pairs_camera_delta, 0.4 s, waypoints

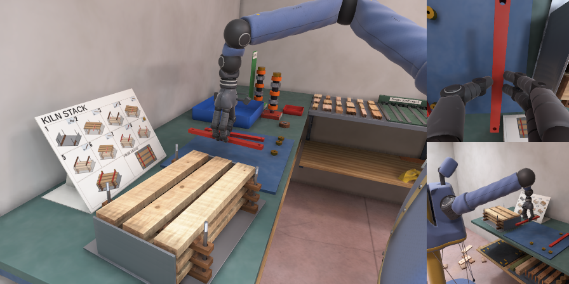R 41 -27 1062, -6 92 38, -45 31 -83, 18, tips 0 -21 176, 15 19 178, -15 19 178. Base. Camera 1372, 5 -92 -39

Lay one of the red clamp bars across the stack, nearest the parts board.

position x=-20 y=+14 z=-152 rotation rx=-1.1 ry=+0.8 rz=+0.3 grip=-15 thumb thumb_x=+0 thumb_y=+20 thumb_z=-9 index index_x=+0 index_y=-16 index_z=-6 middle middle_x=+0 middle_y=-15 middle_z=-6 | base forward=+0 left=+0 turn_left=+0.0
